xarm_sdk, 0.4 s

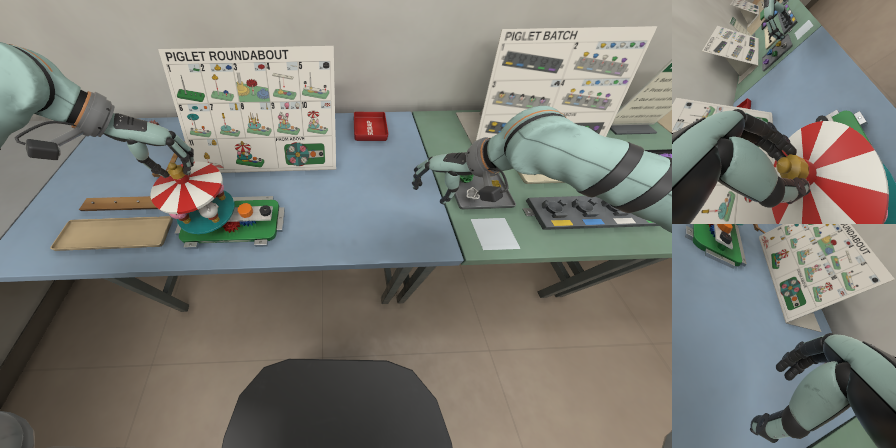R 514 -196 121, -1 0 -100, 70 71 0, 51, tips 13 8 105, 20 71 105, 5 71 106. L 504 318 188, -1 1 -100, -39 92 2, 24, tips 13 -20 105, 20 -58 105, 6 -57 106. Base. Head 1 46. Camera 171 2 518, 54 1 -84, 2 -100 0
right.set_servo_cartesian([513.9, -196.2, 121.5, -179.8, -0.2, 135.5])
right.set_gripper_position(533)
right.move_thumb(12.9, 7.9, 104.6)
right.move_index(20.3, 70.7, 105.3)
right.move_middle(5.4, 71.2, 105.7)
left.set_servo_cartesian([504.2, 318.3, 188.1, 179.1, -0.1, -157.2])
left.set_gripper_position(257)
left.move_thumb(13.1, -20.4, 104.6)
left.move_index(19.8, -57.5, 105.4)
left.move_middle(5.6, -57.3, 106.1)
base.move(0.0, 0.0, 0.0)
head.move(1.0, 46.0)

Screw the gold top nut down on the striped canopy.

right.set_servo_cartesian([513.2, -196.2, 121.9, -179.8, -0.2, 135.5])
right.set_gripper_position(532)
right.move_thumb(12.3, 7.6, 104.6)
right.move_index(20.3, 70.3, 105.3)
right.move_middle(5.3, 71.4, 105.7)
left.set_servo_cartesian([503.6, 318.0, 187.9, 179.5, 0.0, -107.5])
left.set_gripper_position(310)
left.move_thumb(13.1, -18.4, 104.6)
left.move_index(19.7, -59.8, 105.4)
left.move_middle(5.6, -61.8, 105.3)
